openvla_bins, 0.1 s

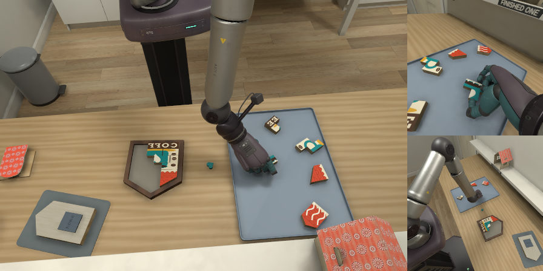R 181 75 826, 41 33 85, 47 72 -51, 31, tips 16 15 108, 16 79 109, 6 43 74, -10 40 66, -22 39 59. Base. Camera 750, -4 -55 -83

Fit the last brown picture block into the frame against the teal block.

128 128 128 128 127 128 65 128 128 128 128 128 128 128 128 128 128 128 128 128 128 128 128 128 128
